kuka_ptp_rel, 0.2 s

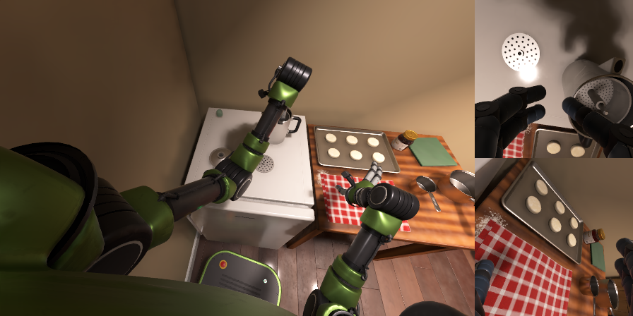R joints 12 -4 133 16 -106 25, 541 -291 968, 84 -19 -51, 36 -52 78, 126, tips 0 -75 146, 12 74 147, -12 74 147. L joints -21 41 93 -23 -100 -155, 661 50 1054, -1 1 -100, 96 27 -1, 17, tips 0 18 146, 12 -17 146, -12 -16 146. Torso joints 584. Base. Camera 101 22 1577, 52 18 -83, 32 -95 0

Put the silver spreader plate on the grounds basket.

R: PTP_REL {A1 -0.01, A2 0.04, A3 -0.07, A4 -0.01, A5 0.01, A6 0.00}
L: PTP_REL {A1 -1.12, A2 -6.94, A3 7.08, A4 -0.10, A5 0.23, A6 0.39}
L: GRIP(17.1)
